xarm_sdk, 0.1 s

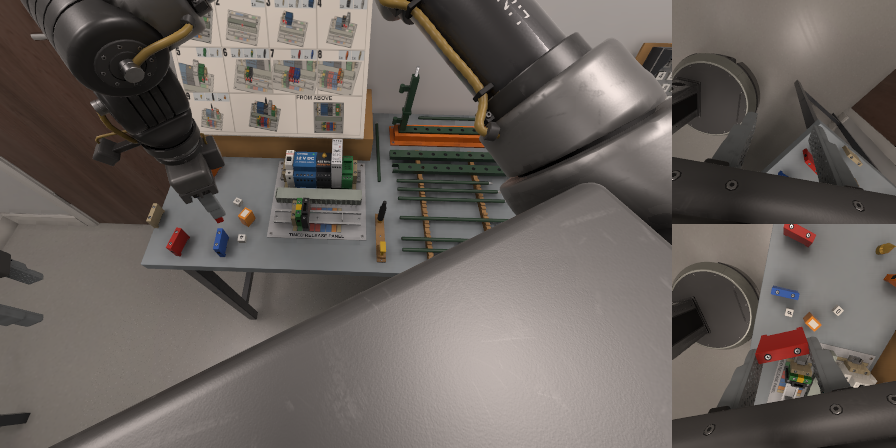R 450 39 977, 0 0 -100, 100 -1 0, 49. L 400 319 974, -1 0 -100, 100 0 -1, 57. Base. Camera 109 -28 1389, 43 -21 -88, -44 -90 0
right.set_servo_cartesian([450.5, 38.6, 977.0, 179.9, 0.1, 89.4])
right.set_gripper_position(377)
left.set_servo_cartesian([400.5, 319.4, 973.9, -179.6, -0.1, 90.1])
left.set_gripper_position(439)
base.move(0.0, 0.0, 0.0)

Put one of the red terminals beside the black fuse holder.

right.set_servo_cartesian([450.3, 38.4, 977.2, 179.9, 0.1, 89.4])
right.set_gripper_position(277)
left.set_servo_cartesian([401.1, 318.4, 974.7, -179.6, -0.2, 90.1])
base.move(0.0, 0.0, -6.7)
